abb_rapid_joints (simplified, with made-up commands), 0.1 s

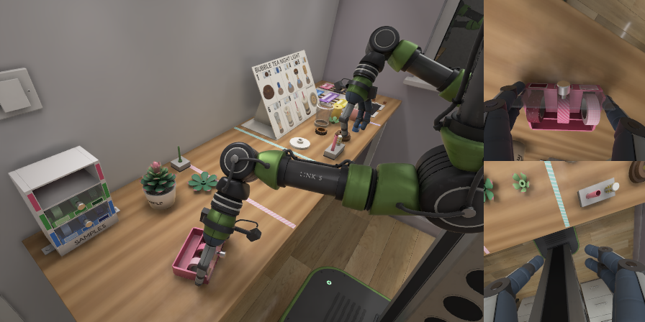R joints -4 -29 137 38 -99 118, 257 -143 985, -11 -1 -99, -22 -97 4, 62, tips 0 -40 145, 12 39 147, -12 39 147. L joints 15 -16 101 -42 -81 -76, 352 374 827, 17 7 -98, -35 94 1, 114, tips 0 65 147, 12 -67 148, -12 -66 148. Torso joints 743. Base. Camera 82 632 1354, 49 -65 -58, -78 -63 4
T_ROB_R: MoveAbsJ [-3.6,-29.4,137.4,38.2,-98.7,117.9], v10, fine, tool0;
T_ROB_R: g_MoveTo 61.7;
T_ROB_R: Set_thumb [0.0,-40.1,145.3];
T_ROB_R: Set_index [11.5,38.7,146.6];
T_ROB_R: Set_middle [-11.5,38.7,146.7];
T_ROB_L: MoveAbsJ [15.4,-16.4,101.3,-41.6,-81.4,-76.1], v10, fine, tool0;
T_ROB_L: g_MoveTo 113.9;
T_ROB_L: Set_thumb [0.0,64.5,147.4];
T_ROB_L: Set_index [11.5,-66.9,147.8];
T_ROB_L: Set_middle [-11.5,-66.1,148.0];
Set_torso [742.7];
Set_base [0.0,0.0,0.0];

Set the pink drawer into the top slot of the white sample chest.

T_ROB_R: MoveAbsJ [-3.7,-29.4,137.4,38.2,-98.7,118.0], v10, fine, tool0;
T_ROB_R: g_MoveTo 62.2;
T_ROB_R: Set_thumb [0.0,-40.4,145.3];
T_ROB_R: Set_index [11.5,38.9,146.5];
T_ROB_R: Set_middle [-11.5,38.9,146.6];
T_ROB_L: MoveAbsJ [15.5,-16.3,101.1,-41.6,-81.3,-76.0], v10, fine, tool0;
T_ROB_L: g_MoveTo 97.7;
T_ROB_L: Set_thumb [0.0,31.7,150.5];
T_ROB_L: Set_index [11.5,-38.1,151.5];
T_ROB_L: Set_middle [-11.5,-38.4,151.5];
